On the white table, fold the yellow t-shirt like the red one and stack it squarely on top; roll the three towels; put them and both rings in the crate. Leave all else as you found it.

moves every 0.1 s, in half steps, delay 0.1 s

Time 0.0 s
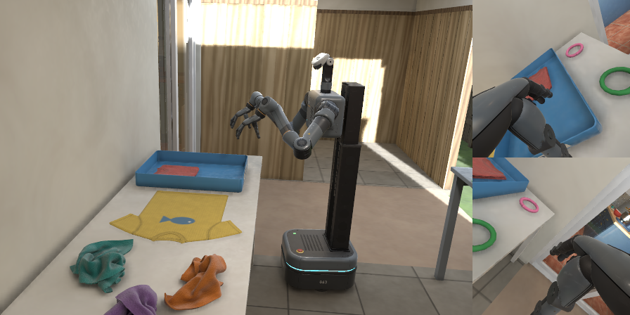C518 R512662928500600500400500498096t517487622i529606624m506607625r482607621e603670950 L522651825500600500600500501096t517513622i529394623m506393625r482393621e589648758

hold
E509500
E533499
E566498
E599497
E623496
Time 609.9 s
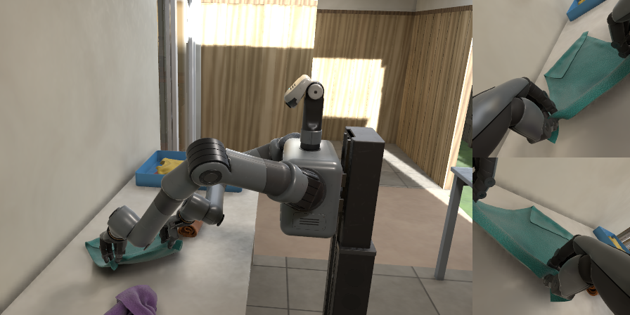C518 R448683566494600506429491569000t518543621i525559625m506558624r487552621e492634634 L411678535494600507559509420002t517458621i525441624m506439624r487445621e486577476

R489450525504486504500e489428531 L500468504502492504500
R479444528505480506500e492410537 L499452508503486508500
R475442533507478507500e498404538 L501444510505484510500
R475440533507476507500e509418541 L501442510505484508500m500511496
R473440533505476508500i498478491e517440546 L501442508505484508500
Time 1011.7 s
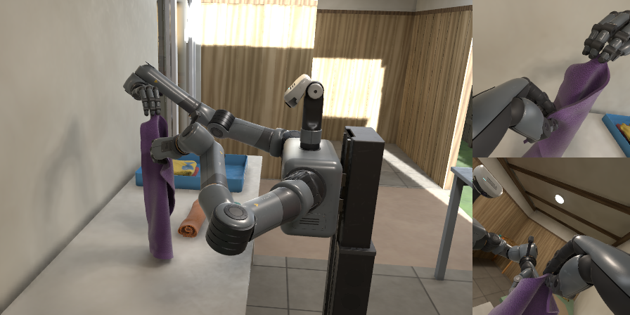C518 R434573586531571437531429436000t515543621i524554624m506554624r487549621e488591637 L446600569495557582600500506000t516459622i524444625m506446624r487449621e500606449

hold
L500500500
hold
hold
hold
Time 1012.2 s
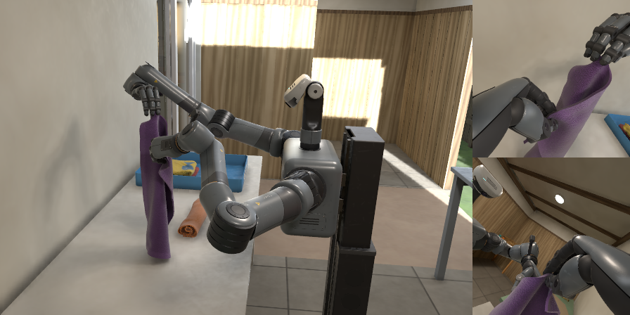C518 R434573586531571437531429436000t515543621i524554624m506554624r487549621e488591637 L446599568495558582600500506000t516459622i524444625m506446624r487449621e501604449

hold
hold
hold
hold
hold
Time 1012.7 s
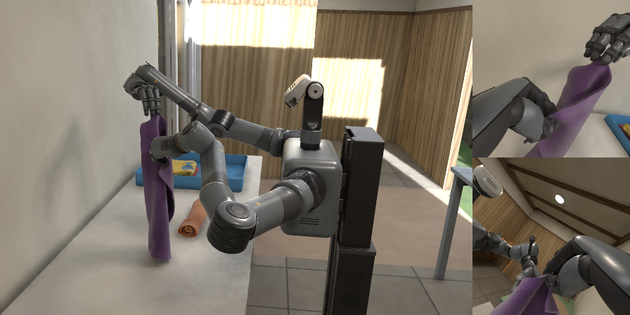C518 R434573586531571437531429436000t515543621i524554624m506554624r487549621e488591637 L446599568495557582600500506000t516459622i524444625m506446624r487449621e501604449

hold
R498498502500512502500 L494496497496498504500
R496498504500526502500 L487492493495496509500
R497498506500532500500 L483490494493496509500
R499498506500532500500 L485492494493496509500
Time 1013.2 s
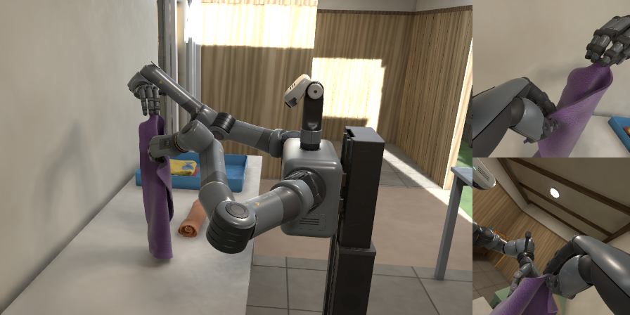C518 R433572586523571434523430433000t515543621i524554624m506554624r487549621e490595642 L444598567491559580600504508000t516459622i524444625m506446624r487449621e501604449

R498496502502530500500e528522553 L485492490493496509500
R496496500502530500500 L485492488495496509500e502490500
R496496500500532500500 L483490490495496509500
R496498502500532500500 L485490492493496511500
R496498504500532500500 L485492494493496509500
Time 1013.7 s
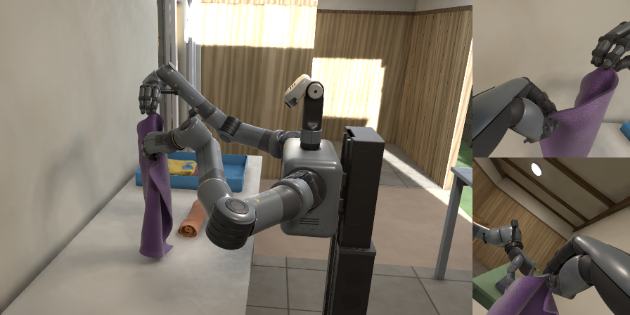C518 R432572586503572431502431428000t515543621i524554624m506554624r487549621e497601656 L439596564483563576599512511000t516459622i524444625m506446624r487449621e500602449

R496498504500530500500 L485492492495496509500
R496498502502530500500 L485492490495496509500
R496498500502532500500 L483492488493496509500
R496496500500532500500e538492536 L483492490493496509500
R496496502500532500500 L485492492493496511500
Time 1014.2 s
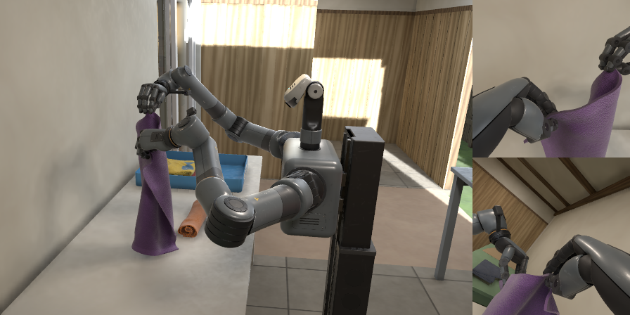C518 R430572587483573434481432429000t516543621i524554624m506554624r487549621e505603667 L434594561475566571597521514000t516459622i524444625m506446624r487449621e500601450

R490498503502532500500 L481486492488500515500
R484500504502532500500 L475480491482502518500
R482498504500532500500 L473478491480504520500
R482500504500534500500 L473478491480504520500
R484498504500534500500e534464517 L473476491480504520500
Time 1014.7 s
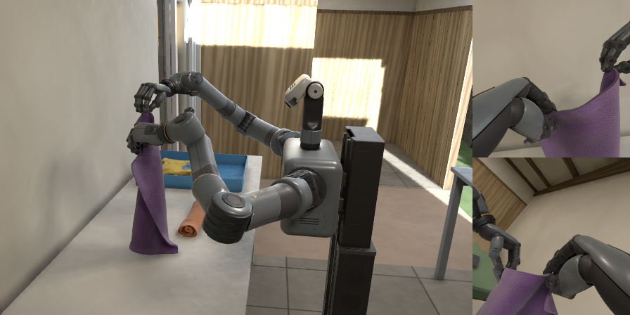C518 R425571589465574442461432438000t516543621i524554624m506554624r487549621e514598674 L428590559465571562592537509000t516459622i524444625m506446624r487449621e498600451

R484498504500532500500 L475478491482504520500
R484498504500532500500 L475478489482504520500
R482500504502534500500 L473478489480504520500
R482500504502534500500 L473480491480504520500
R482500502500532500500 L473480491480504520500
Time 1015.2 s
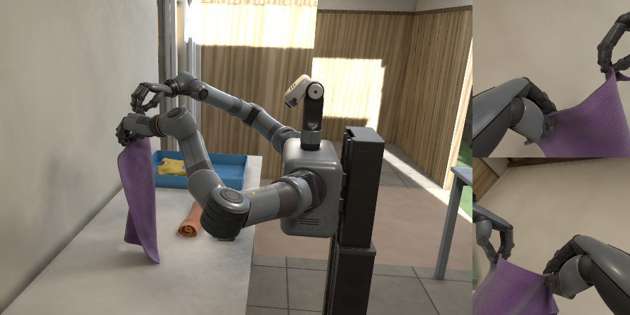C518 R420571590449575457444433451000t516543621i524554624m506554624r487549621e520590676 L420584556454573550584554497000t516459622i524444625m506446624r487449621e497598453

R480500502502530502500 L473478493478502516500i498520491
R480500500506528501500 L473476495475500513500e488476517
R478500500510526503500 L474478497475498511500r500501500
R478500500510526503500 L474478499475496511500
R478500500510528503500 L474478499475496511500
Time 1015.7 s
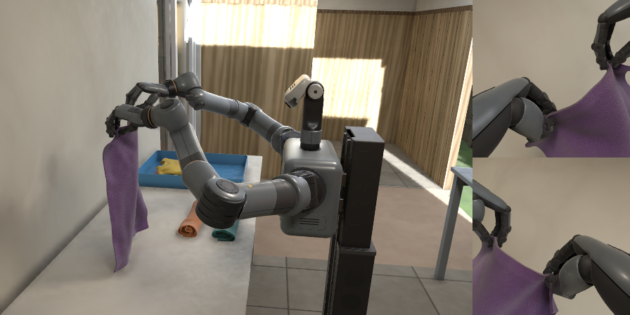C518 R414572591439575475434435464000t516543621i524554624m506554624r487549621e517589673 L412579554445576534576563483000t516459622i524444625m506446624r487450621e494594456

R478500500510528503500 L474478497475498511500
R480500500508526503500 L474478497475498511500
R480502500508526501500 L474478497475498511500
R478500500510526503500e473486471 L474478499475498511500
R476502499510524503500 L474480499477498510500
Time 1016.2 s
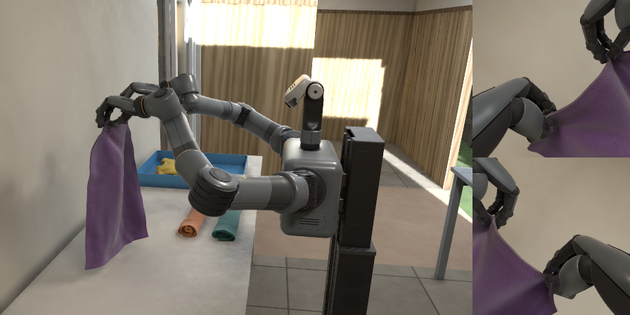C518 R408572592434575498427436476000t516543621i524554624m506554624r487549621e509588667 L405573552437576514570564470000t516459622i524444625m506446624r487450621e490589462

R472502501506516501500 L470488499486498505500
R466502504 L466498502
R464502506 L464502502
R462502506 L462502504
R464502506 L462502504500500502500e490498517
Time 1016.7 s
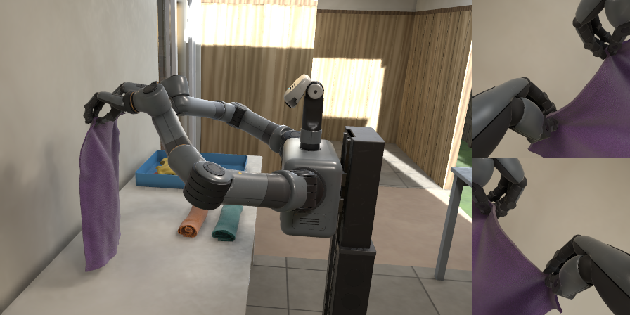C518 R400572593434575507426436480000t515543621i524554624m506554624r487549621e503587661 L396571552434575507569564465000t516459622i524444625m506446624r487450621e486588468

R464502506 L464502502
R464502506 L466500502
R466500504 L466502504
R478500502 L478502502
hold
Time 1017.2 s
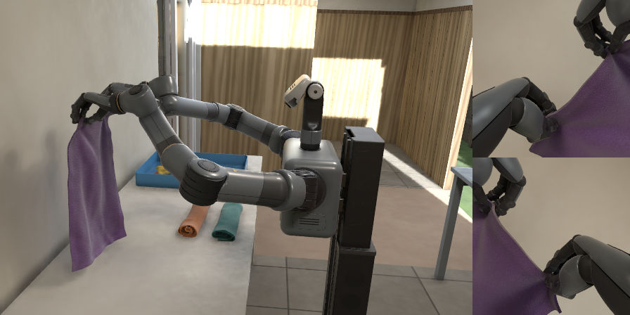C518 R390573594434575507426436480000t515543621i524554624m506554624r487549621e499588656 L386572553434575507569564465000t516459622i524444625m506446624r487450621e483588473

hold
hold
hold
hold
hold
